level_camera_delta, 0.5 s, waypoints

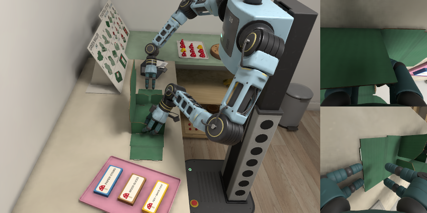R -18 781 1202, -1 76 -64, 0 -64 -76, 41, tips 19 -28 112, 19 29 113, -19 29 113, -19 -28 113. L -16 773 855, -48 87 -10, 5 -9 -100, 0, tips 19 5 128, 19 -7 127, -19 -5 130, -19 8 130. Base. Camera 1558, 3 60 80, 100 -5 0

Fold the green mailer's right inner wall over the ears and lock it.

R500498486501500500501t500499500i500500500m500500500r500500501 L500505499499500503500t500483491i500523487m500530480r500471480 B500500500
